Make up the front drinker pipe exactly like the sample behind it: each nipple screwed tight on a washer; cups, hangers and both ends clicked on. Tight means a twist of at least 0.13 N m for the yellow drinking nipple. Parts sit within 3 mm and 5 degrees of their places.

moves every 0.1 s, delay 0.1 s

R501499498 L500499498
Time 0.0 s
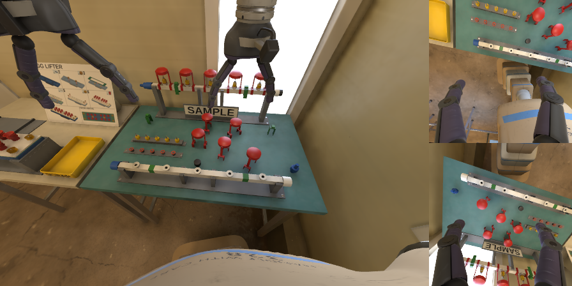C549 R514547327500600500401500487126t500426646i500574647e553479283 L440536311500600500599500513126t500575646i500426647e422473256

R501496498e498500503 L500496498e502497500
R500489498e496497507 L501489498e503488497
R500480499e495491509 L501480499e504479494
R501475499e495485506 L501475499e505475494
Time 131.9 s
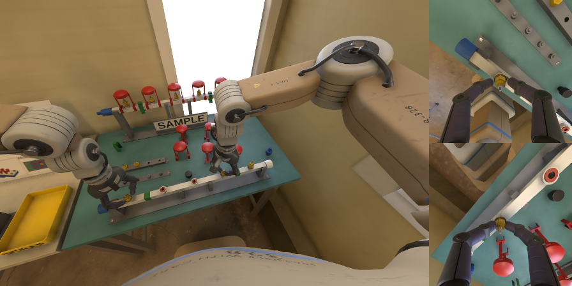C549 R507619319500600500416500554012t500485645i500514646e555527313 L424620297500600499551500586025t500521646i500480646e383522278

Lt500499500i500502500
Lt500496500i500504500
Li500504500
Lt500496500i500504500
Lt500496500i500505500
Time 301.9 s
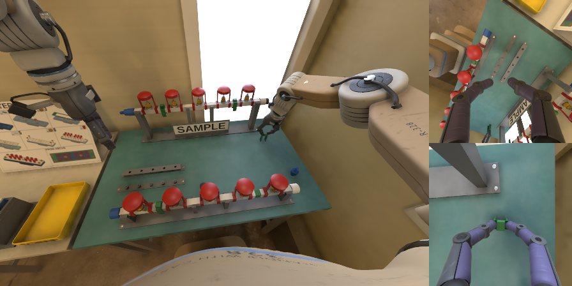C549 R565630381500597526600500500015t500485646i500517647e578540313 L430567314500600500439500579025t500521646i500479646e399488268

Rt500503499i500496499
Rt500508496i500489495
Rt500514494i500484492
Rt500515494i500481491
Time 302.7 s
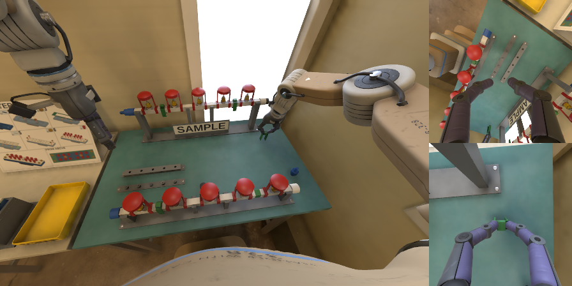C549 R564626380501597526600500497012t500488645i500517647e579536313 L430567314500600500439500579025t500521646i500479646e399488268

R485480466497517501500
R481482457497522501500
R478483451497525501500
R477483451497525501500
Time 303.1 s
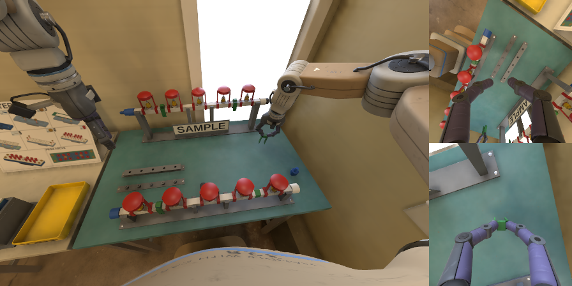C549 R558619366505597522596502473012t500488645i500517647e584531311 L430567314500600500439500579025t500521646i500479646e399488268

R477483452497525500500e489485501
R477484452497526500500e481476501
R477484450498527499500e477472500
R479484448498527499500e474471498
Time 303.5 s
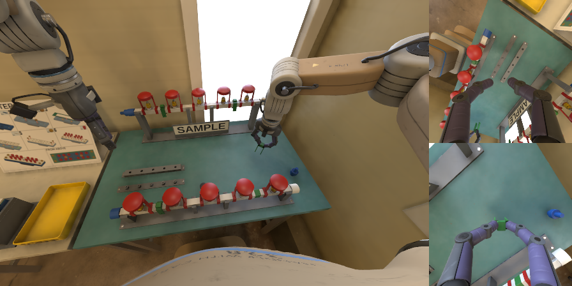C549 R548613347511598517581501441012t500488645i500517647e583525311 L430568314500600500439500579025t500521646i500479646e399488268

R481483448498527499500e473468495
R485484448499526499500e473469493
R487483447499526498500t500510496e474471491
R490483446499527497500e476475491
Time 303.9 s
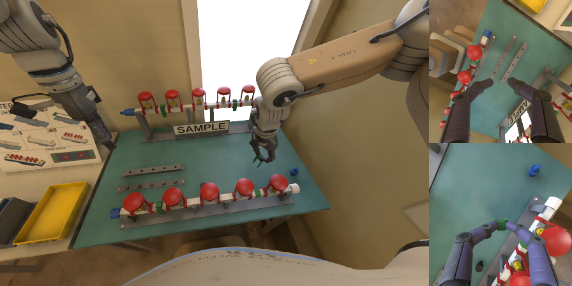C549 R540606324519598511550500413012t500488645i500517647e572509308 L430568314500600500439500579025t500521646i500479646e399488269

R491484448500526497500e476478490
R492485449500525497500e477479489
R494493459500520498500e481489493
R496504473500513499500
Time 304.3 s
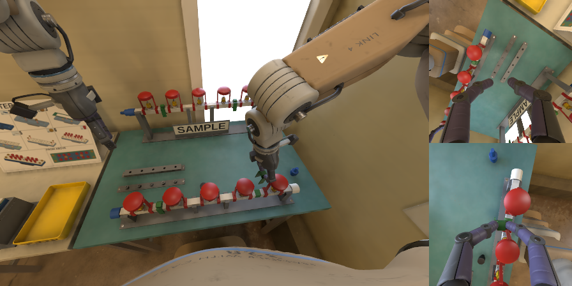C549 R537601306524597506521501402012t500488645i500517647e565502305 L430568314500600500439500579025t500521646i500479646e399488269

R498511486499507499500
R499509494
R500504498
hold
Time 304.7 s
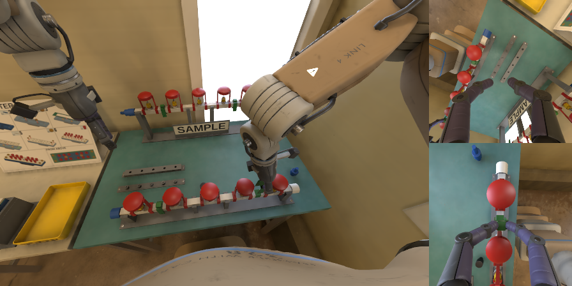C549 R536604301526597503512500401012t500488645i500517647e560503305 L430568314500600500439500579025t500521646i500479646e399488269

hold
hold
Ri500477489
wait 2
R501500499
R501500500
